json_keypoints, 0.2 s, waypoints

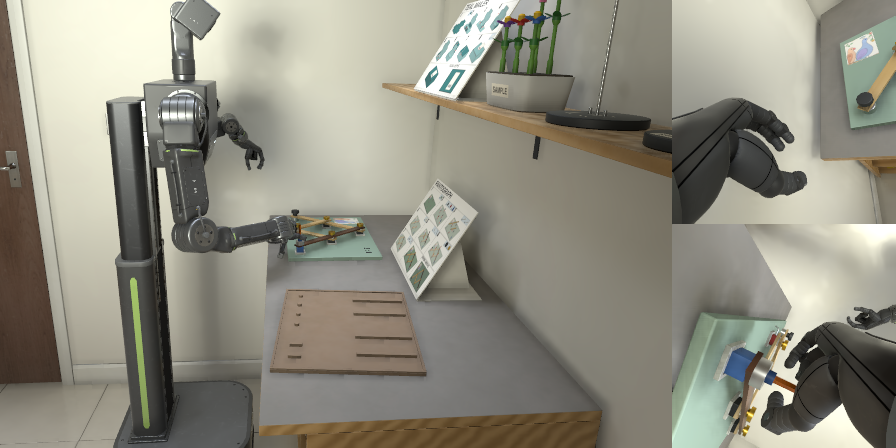R 393 76 72, 75 52 -40, -58 82 -1, 18, tips 14 17 91, 14 59 92, 5 37 58, -8 34 51, -18 34 46. L 229 498 225, 1 0 -100, -85 -53 -1, 32, tips 13 -17 105, 20 -61 106, 5 -61 106, -8 -34 55, -18 -33 50. Base. Camera 304 -1621 657, 12 95 -30, 99 -11 3
{"right": {"points": [302.7, 12.9, 120.3, 403.7, 60.1, 72.1, 381.7, 91.3, 71.6], "thumb": [13.7, 17.2, 91.1], "index": [13.9, 59.2, 91.8], "middle": [5.4, 37.0, 58.2], "ring": [-8.3, 33.9, 50.6], "little": [-18.5, 33.7, 45.5]}, "left": {"points": [228.2, 498.0, 344.6, 207.1, 484.4, 224.4, 250.8, 512.0, 224.7], "thumb": [12.8, -17.1, 104.6], "index": [20.3, -61.3, 105.7], "middle": [5.3, -61.4, 105.6], "ring": [-8.4, -34.2, 55.1], "little": [-18.3, -33.2, 49.5]}, "base": [0.0, 0.0, 0.000]}

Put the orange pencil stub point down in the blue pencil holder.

{"right": {"points": [302.7, 13.0, 120.3, 409.9, 51.6, 72.3, 375.6, 100.0, 71.5], "thumb": [12.7, 1.8, 99.7], "index": [12.9, 76.7, 99.3], "middle": [5.4, 37.0, 61.1], "ring": [-8.3, 34.1, 53.0], "little": [-17.5, 32.9, 48.8]}, "left": {"points": [228.3, 497.8, 344.5, 207.0, 484.3, 224.3, 251.0, 512.1, 224.7], "thumb": [13.2, -16.5, 104.7], "middle": [5.3, -61.3, 105.6], "ring": [-8.4, -34.2, 55.2], "little": [-18.2, -33.2, 49.2]}, "base": [0.0, 0.1, 0.000]}
